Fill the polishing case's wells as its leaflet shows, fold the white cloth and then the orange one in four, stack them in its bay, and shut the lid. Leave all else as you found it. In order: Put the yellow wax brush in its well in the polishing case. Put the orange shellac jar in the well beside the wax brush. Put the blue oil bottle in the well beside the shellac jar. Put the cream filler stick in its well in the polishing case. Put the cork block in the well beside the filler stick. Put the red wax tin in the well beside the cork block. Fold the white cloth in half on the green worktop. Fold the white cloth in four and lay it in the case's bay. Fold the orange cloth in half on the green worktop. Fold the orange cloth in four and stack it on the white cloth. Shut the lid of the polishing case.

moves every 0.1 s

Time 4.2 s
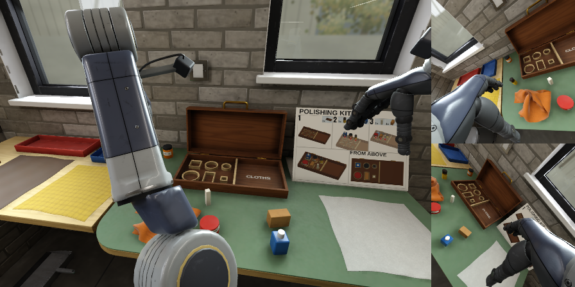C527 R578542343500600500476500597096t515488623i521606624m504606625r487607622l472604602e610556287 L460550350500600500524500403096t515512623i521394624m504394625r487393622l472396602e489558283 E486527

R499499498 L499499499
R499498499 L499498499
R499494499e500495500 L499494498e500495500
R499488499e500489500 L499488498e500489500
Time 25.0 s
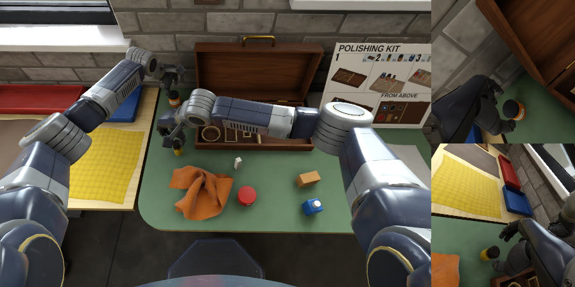C559 R464642341500600500416500554047t515516624i524577625m507578625r490540566l479539559e563586310 L455645401501600500481500402040t515491624i515415626m506456574r490460566l478461560e418588303 E500559

R501499499
hold
hold
R501509499t500505500i500495500m500495500
R501519499
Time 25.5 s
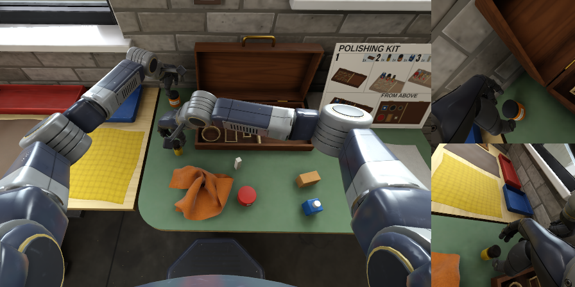C559 R464645341500600500416500554042t515518624i524575625m507576625r490540566l479539559e563587310 L456645400500600500480500402040t515491624i515415626m506456574r490460566l478461560e418588303 E500559

R501524498i500495500m500495500
R501525498t500504500i500495500m500495500
R501523498i500495500m500495500
R501519499t500503500i500495500m500495500
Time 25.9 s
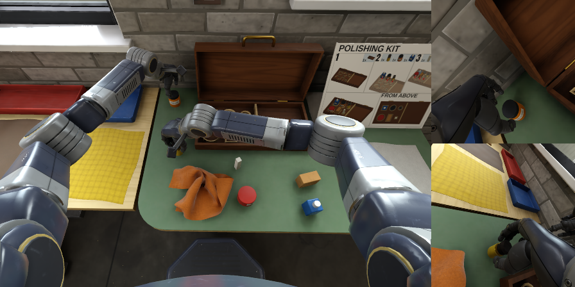C559 R464655340500600500416500554031t515523624i524568625m507569625r490540566l479539559e562592307 L456645400500600500480500402040t515491624i515415626m506456574r490460566l478461560e418588303 E500559

R501510499t500504500i500495500m500495500
Rt500504500i500495500m500495500
Rt500504500i500494500m500495500
Rt500502500i500498500m500499500
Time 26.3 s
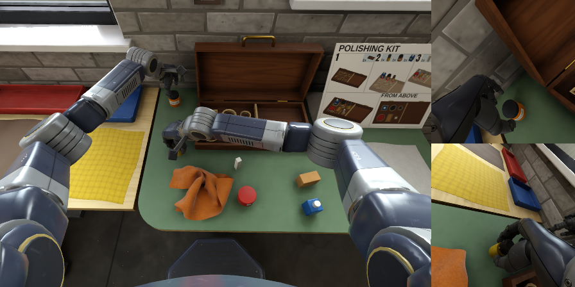C559 R464657340500600500416500554025t515524625i524564626m507565626r490540566l479539559e562593307 L456645400500600500480500402040t515491624i515415626m506456574r490460566l478461560e418588303 E500559

Rt500508498i499497498m500498498r500500498l500500499
R501498500t501514497i499495498m499495498r500500497l500500497
R502490500500501500500t501515496i499494498m499494498l501500497e502492504
R506480502500502500500t501515496i499492498m500493498r500500497
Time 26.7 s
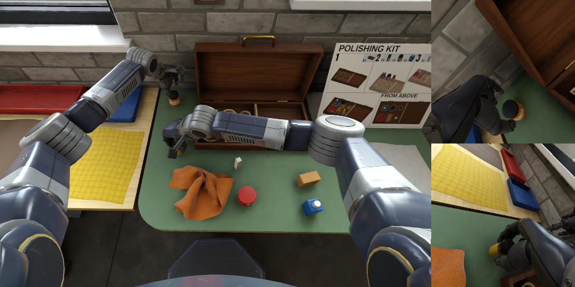C559 R465654341500600500416500555023t515527624i524564625m506565625r491540563l479539556e562592307 L456645400501600500480500402040t515491624i515415626m506456574r490460566l478461560e418588303 E500559

R516473506500503500500m500492497r500500497l501501497
R527471510500505500500
R537477515500506500500r500500497l500500498
R543485518500507500500r500500497l500500498e531492494
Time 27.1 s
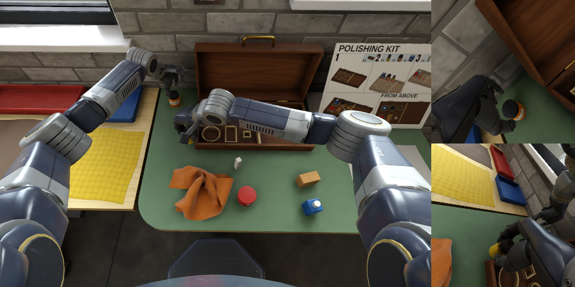C559 R477644347500600500421500561023t515527624i524564625m506565625r491540560l479539554e572588307 L456645400501600500480500402040t515491624i515415626m506456574r490460566l478461560e418588303 E500559

R546491519500508500500e531493492
R546495519500509500500
R546498520500509500500r499501498l500501499
R545500520500508500500
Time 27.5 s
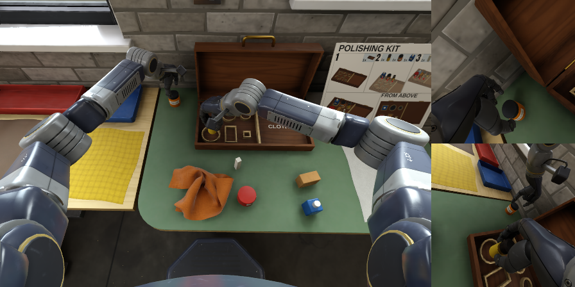C559 R497642356500600500429499571023t515527624i524564625m506565625r490540557l479540552e585587302 L456645400500600500480500402040t515491624i515415626m506456574r490460566l478461560e418588303 E500559

R544501523500508499500e519496490
R543502525500509499500e515495493 L500499499
R541504528500508500500r500502499l500501499e511497494
R539505529500507500500e506498496
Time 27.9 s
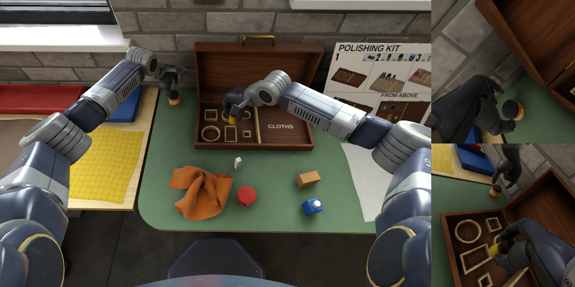C559 R516644368500600500438500579023t515527624i524564625m506565625r490542556l478541551e592586298 L455645401500600500480500402040t515491624i515415626m506456574r490460566l478461560e418588303 E500559

R535506530500506500500e501498500
R529506529500505500500
R520506523500504499500
R512504517
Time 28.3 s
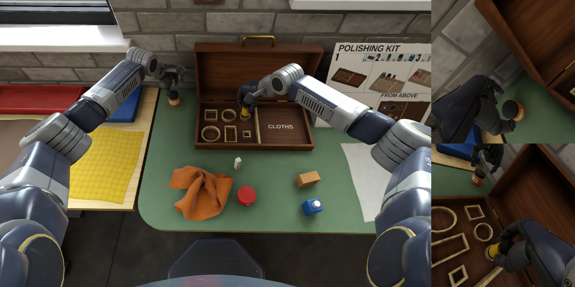C559 R527647379500600499444501583023t515527624i524564625m506565625r490542556l478542551e592585298 L455645400500600500480500402040t515491624i515415626m506456574r490460566l478461560e418588303 E500559

R506502508501501500500
hold
hold
hold
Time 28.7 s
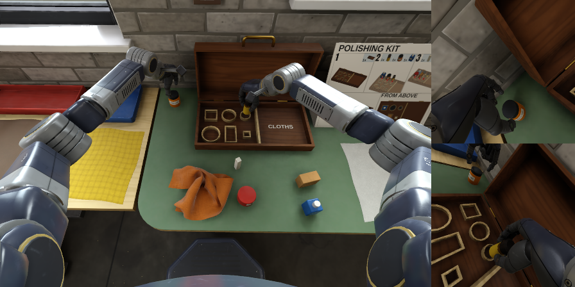C559 R528647381500600500445500583023t515527624i524564625m506565625r490542556l478542551e591586298 L455645400500600500480500402040t515491624i515415626m506456574r490460566l478461560e418588303 E500559

hold
R499499499
R498499499
R498499499
hold
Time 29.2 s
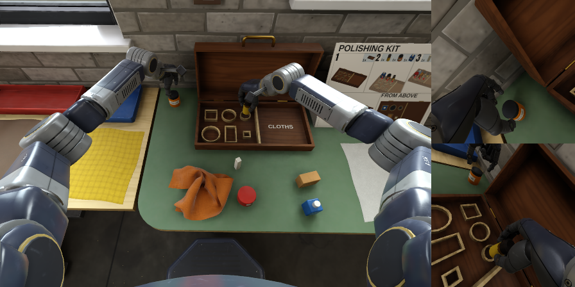C559 R528647381500600500445500583023t515527624i524564625m506565625r490542556l478542551e591586299 L455645400500600500480500402040t515491624i515415626m506456574r490460566l478461560e418588303 E500559

hold
R500504498
R500509498
R499512498
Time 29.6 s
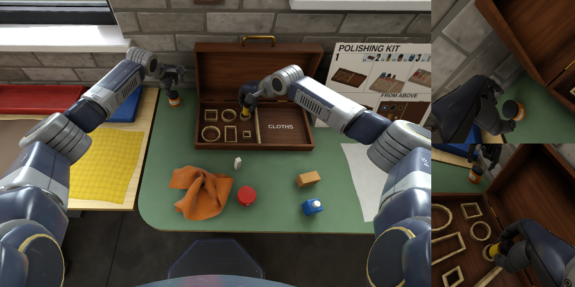C559 R528649381500600500445500583023t515527624i524564625m506565625r490542556l478542551e590587298 L455645400500600500480500402040t515491624i515415626m506456574r490460566l478461560e418588303 E500559

R499512498
R500512499
R500510499
R500505499
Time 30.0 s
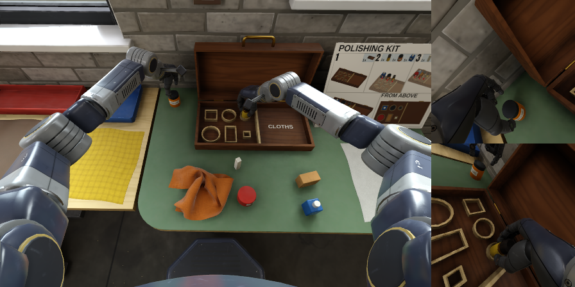C559 R527655381500600500445500583023t515527624i524564625m506565625r490542556l478542551e589589298 L455645400500600500480500402040t515491624i515415626m506456574r490460566l478461560e418588303 E500559

R500501499
hold
hold
hold
hold
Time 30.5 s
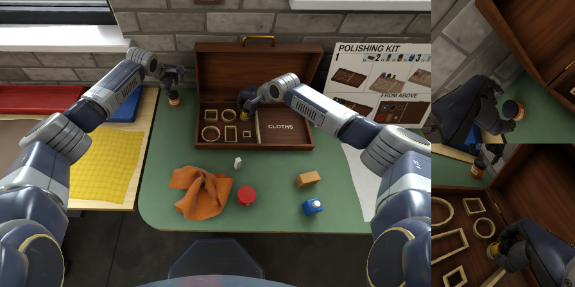C559 R527655381500600500445500583023t515527624i524564625m506565625r490542556l478542551e589590298 L455645401500600500480500402040t515491624i515415626m506456574r490460566l478461560e418588303 E500559

hold
R501500498
hold
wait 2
Rt500507499i499496499m500496499 L499509499t500493501i500504500
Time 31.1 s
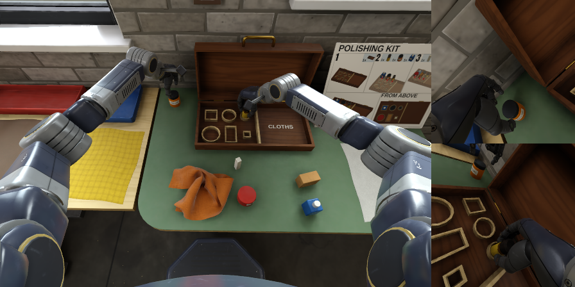C559 R528655381500600500445500583023t515527624i524564625m506565625r490542556l478542551e589590298 L455645401500600500480500402040t515491624i515415626m506456574r490460566l478461560e418588303 E500559

Rt500501500i500500501m500499500 L499518498
Rt500499500i500502500m500502500 L499521498t500495500i500504500
R500498499t500498500i500503500m500503500 L499518499t500497500i500505500
R500488499t500497500i500504500m500504500e502492504 L499510499t500498500i500505500
